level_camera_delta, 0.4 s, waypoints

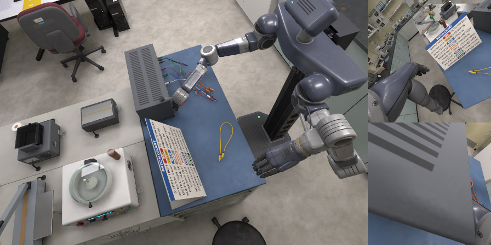R -194 1098 676, -16 96 -23, -17 20 96, 0, tips 14 36 105, 19 56 108, 7 45 63, -10 43 56, -22 42 50. L 217 732 209, 0 100 0, 96 0 27, 96, tips 15 12 123, 21 -106 124, 4 -106 125, -13 -107 122, -28 -104 102. Base. Camera 1994, -11 88 46, 99 12 0

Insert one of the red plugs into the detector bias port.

R493500496500500500501t505516491i504483489m500500500r500500500l501499501 L497501499500500500500 B500500500
